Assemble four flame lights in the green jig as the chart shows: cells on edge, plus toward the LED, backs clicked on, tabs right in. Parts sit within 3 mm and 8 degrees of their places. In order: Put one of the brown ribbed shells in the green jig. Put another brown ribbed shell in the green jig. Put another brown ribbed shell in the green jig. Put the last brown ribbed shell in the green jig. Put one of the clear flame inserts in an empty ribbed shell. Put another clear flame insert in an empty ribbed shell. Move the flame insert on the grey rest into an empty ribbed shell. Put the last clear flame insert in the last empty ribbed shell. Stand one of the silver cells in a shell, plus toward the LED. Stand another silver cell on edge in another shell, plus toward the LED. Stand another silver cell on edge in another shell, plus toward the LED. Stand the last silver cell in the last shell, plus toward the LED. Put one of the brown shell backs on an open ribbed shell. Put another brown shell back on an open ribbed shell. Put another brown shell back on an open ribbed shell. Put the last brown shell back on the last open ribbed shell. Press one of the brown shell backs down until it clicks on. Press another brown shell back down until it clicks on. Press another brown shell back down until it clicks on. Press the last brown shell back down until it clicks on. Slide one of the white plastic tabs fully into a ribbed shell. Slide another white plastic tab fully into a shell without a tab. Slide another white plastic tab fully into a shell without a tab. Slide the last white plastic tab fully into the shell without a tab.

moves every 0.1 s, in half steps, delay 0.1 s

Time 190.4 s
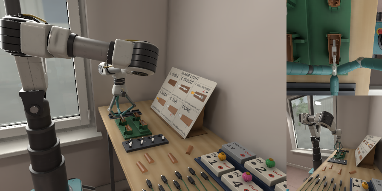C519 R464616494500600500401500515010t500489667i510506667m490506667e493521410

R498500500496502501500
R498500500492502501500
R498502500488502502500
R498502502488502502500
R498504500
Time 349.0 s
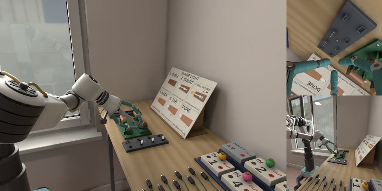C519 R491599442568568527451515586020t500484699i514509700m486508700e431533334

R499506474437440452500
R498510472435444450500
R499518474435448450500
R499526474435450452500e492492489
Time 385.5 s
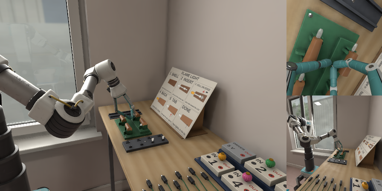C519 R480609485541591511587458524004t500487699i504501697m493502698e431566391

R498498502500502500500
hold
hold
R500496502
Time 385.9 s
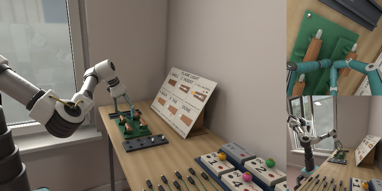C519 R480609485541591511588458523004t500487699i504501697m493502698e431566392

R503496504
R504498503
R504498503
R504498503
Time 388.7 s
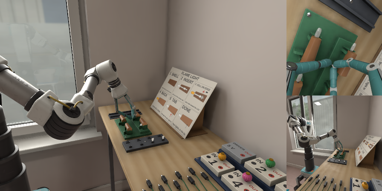C519 R481609486540590516587458524006t500487699i506502697m492503698e432565388

Ri500501501m501501501
Rm502500501
Ri500501501
Rm500501501
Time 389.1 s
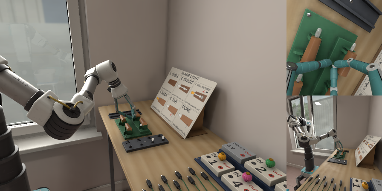C519 R481609486539590516587458524006t500487699i506503698m493503699e432565388

hold
Ri501501501
hold
Rm500501501
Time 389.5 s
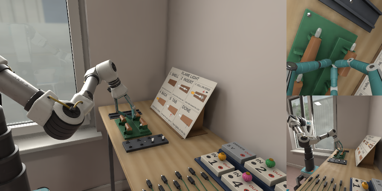C519 R481609486539590516587458524007t500487699i507504699m492504699e432565388

hold
R498496500m501502500
R494490501m500502500
R492482497
R491472491
R491470481
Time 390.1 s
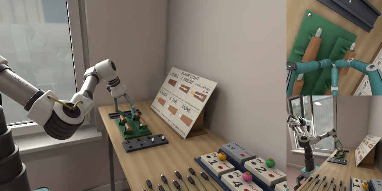C519 R481607485540590516587458524008t500487699i507504699m493505700e432565388

R494472472m500499500
R496478466
R499484474
hold
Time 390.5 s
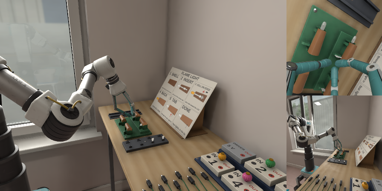C519 R480603480540590516587457524008t500487699i507504699m493505700e432565385

hold
hold
R499490510493488505500i504502500m496502500
R499480522485474512500
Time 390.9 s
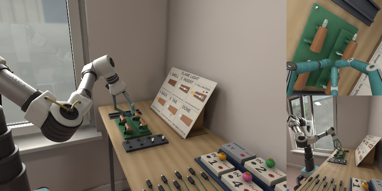C519 R480602479539591516587458525008t500487699i508504699m493505700e432564383

R501472538479456523500
R501472550474440532500
R504478558475430538500
R504486562477424541500
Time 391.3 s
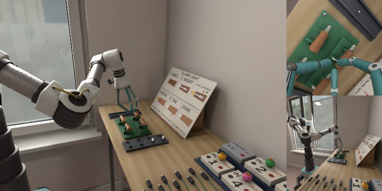C519 R480599486522597512581475553013t500487699i511506699m489507700e438557391

R504492564483420543500
R502496562490420544500
R502504560496422543500
R501512556499428540500e495418628
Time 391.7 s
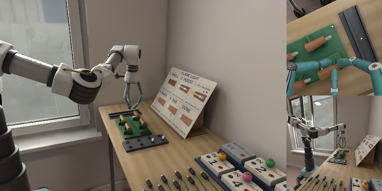C519 R479598496492600505551500586013t500487699i511506699m489507700e443544409

R502518546502440534500e486420621
R502518534503456526500e474430610
R502512518504474516500
R501506506503488506500
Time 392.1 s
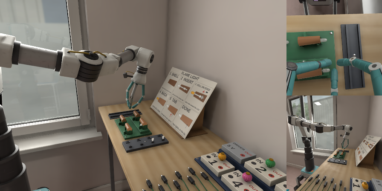C519 R478601504470596499518506598014t500487699i511506699m489507700e441531430

hold
hold
hold
hold
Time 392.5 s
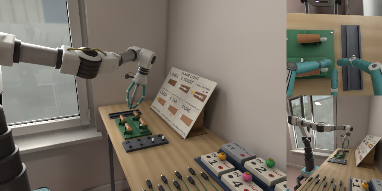C519 R478602504469595500515505599014t500487699i511506699m489507700e440528434

hold
hold
R494496499
hold
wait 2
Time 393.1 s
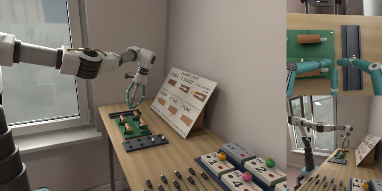C519 R478602504469595499515505599014t500487699i511506699m489507700e440529433

R496518501
R498536498
R497540496
R499528494
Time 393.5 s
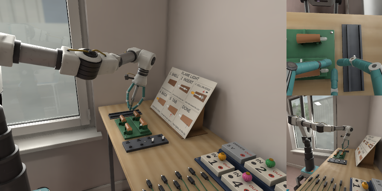C519 R478605504469595500515505599014t500487699i511506699m489507700e439530434

R497512494
R497504492
hold
R497498496
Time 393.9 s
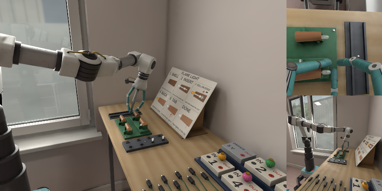C519 R478609503469595499515505599014t500487699i511506699m489507700e439531434

hold
hold
hold
hold
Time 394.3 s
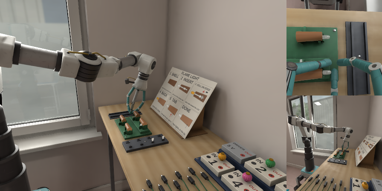C519 R478609502469595499515505599014t500487699i511506699m489507700e439532434

R498496498
hold
hold
hold
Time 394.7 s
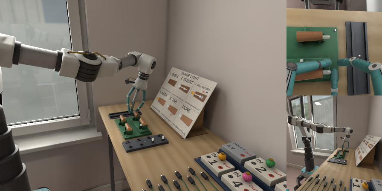C519 R479609502469595499515505599014t500487699i511506699m489507700e439531434

R494492503
R493484507
R493470507
R493460505
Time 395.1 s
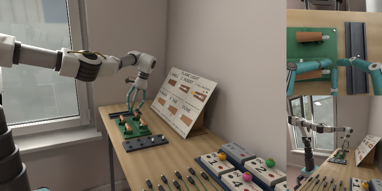C519 R478607503469595499515505599014t500487699i511506699m489507700e439531434

R494466503
hold
hold
hold
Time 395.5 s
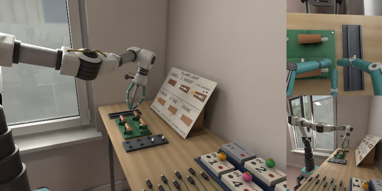C519 R478603503469595499515505599014t500487699i511506699m489507700e440530433

hold
R498486498504510497500t500498500i502501500m498501500
R499476494507522493500
R504476487515540490500t500499500i501501500
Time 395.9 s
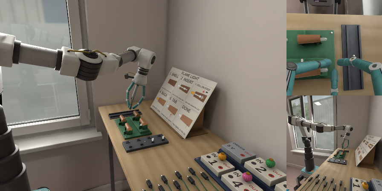C519 R478602504470595501518504598016t500486699i512507699m488507700e440530432

R506482483521554487500e526552376
R508498483525562489500e513562371
R504512485527562492500e501566383
R503528490524550497500
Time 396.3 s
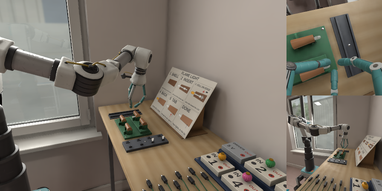C519 R481600502481596521547491588017t500485699i513508699m487508700e445538412

R501532494518534500500
R500524498510518501500
hold
hold
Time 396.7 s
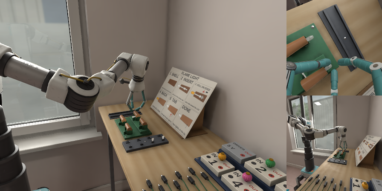C519 R482605502487593533564482575017t500485699i513508699m487508700e443547400

hold
hold
R498514498
R500526498
R500526498
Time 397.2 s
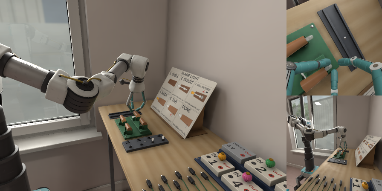C519 R482606501487593534564482575017t500485699i513508699m487508700e443548399

hold
R498502500500500498500
hold
hold
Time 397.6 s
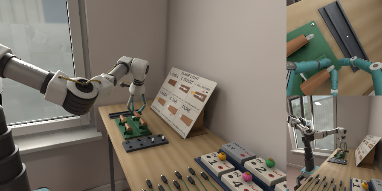C519 R482609501487593534564482575017t500485699i513508699m487508700e442549399

Rt500501500i499499500m501499500
hold
hold
Rt500501500m501500500
Rm501500500
hold
Rt500501500m501499500
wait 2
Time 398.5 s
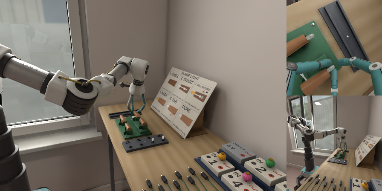C519 R482609501487593534564482575014t500487699i512507699m489507700e442549399

Rt500501500m501499500
hold
hold
Rm501499500
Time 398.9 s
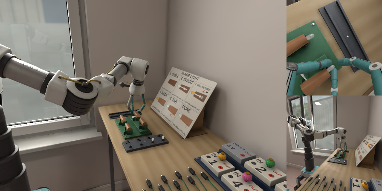C519 R482609501487593534564482575012t500488699i512507699m490506700e442549399

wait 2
Rm502499500
hold
R496496503
R497496504m502498499
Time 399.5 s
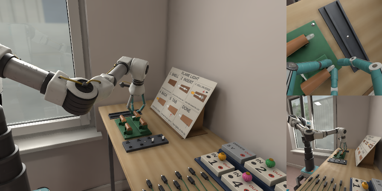C519 R482609501487593534564482575012t500488700i512507699m491506700e442549399

hold
hold
hold
Rt500501500
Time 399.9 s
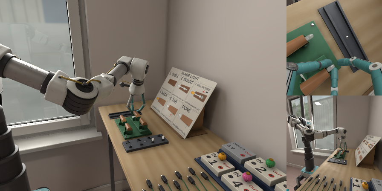C519 R482609502487593534564482575012t500488700i512507699m491505700e442549400

Rt500499500m499500500
hold
hold
Rt500499500m499501500
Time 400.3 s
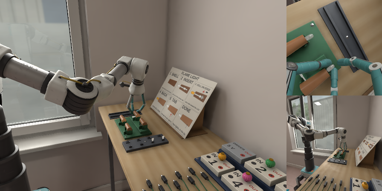C519 R482609502487593534564482575013t500487700i512507699m490505700e442549400

hold
hold
Rt500499500m499501500
hold
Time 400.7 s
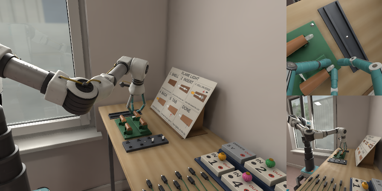C519 R482609502487593534564482575015t500485700i512507699m489507700e442549400

Rt500499500
Rm499500500
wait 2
R498484500m499501499
R498472500
R498472500
Rm499500500
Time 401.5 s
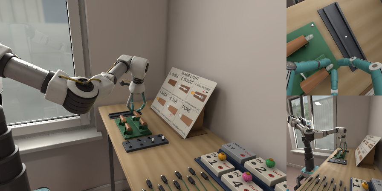C519 R482606502487593534564482575017t500485700i512507699m487508699e442549399

hold
hold
R496482497498504498500
R494466489497508494500
R490458473492518487500
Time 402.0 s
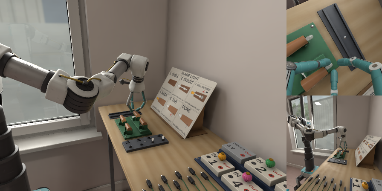C519 R482605501488593533564482575017t500485700i512507699m487507699e443548399

R486464457489530479500
R480478442486542472500
R479488432487548465500
R477502430489550463500
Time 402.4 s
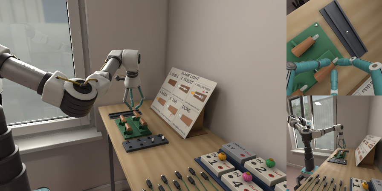C519 R481599495503596529573478565017t500485700i512507699m487507699e443549391

R479510434493548463500
R481520448496538470500
R485522464499528478500
R491516479500516486500
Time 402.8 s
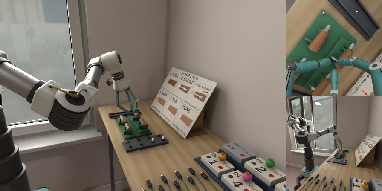C519 R480600482530593520582464544017t500485700i512507699m487507699e439555382

hold
hold
hold
hold
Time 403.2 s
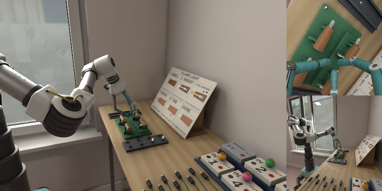C519 R479602479537591517583459538017t500485700i512507699m487507699e437558380

hold
hold
R500498502
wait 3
Ri498499501m502499501
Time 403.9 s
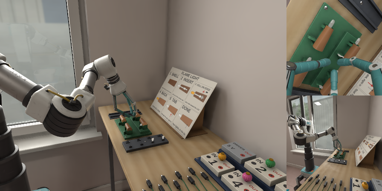C519 R480602479537591517583459538017t500485700i512507699m487507699e437558380

hold
Ri498499500
Rm503499500
hold
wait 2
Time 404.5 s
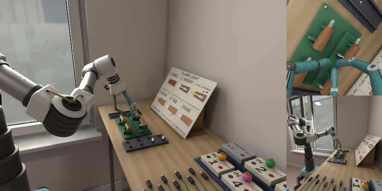C519 R480602479537591517583459538012t500485700i510505700m490506700e437558380

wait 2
R492506517500502498500e502500512
R488516532
R490524534500502498500
R497524525500502498500
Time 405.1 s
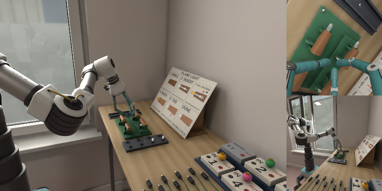C519 R479604483538591517583458538012t500485700i510505700m491506700e437558382

R504522512
R505516505
R504508503
R500502502
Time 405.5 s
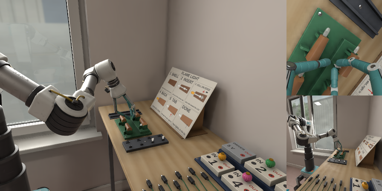C519 R480608485539591517583458537012t500485700i510505700m491506700e436559384

hold
hold
Rt500502500i496498499m504497499
hold
Ri496498499m504498499
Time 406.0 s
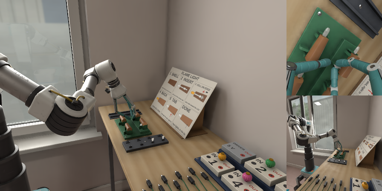C519 R480608485539591517583458537008t500486700i508504699m493504700e436560385

Ri496498499m504498499
hold
Ri496498499m504498499
hold
